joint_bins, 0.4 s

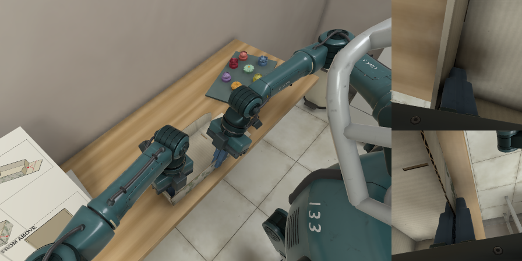R joints 81 38 -89 120 -98 63 -6, 379 -22 855, 6 43 -90, -100 6 -4, 1. L joints 92 30 -100 107 84 -93 74, 418 129 840, 2 23 -97, -7 -97 -23, 0. Torso joints 312. Base. Camera 142 222 1477, 47 -37 -80, -70 -70 -9

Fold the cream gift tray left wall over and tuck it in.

127 128 128 128 127 127 128 1 126 128 132 128 131 135 129 0 129 128 128 128
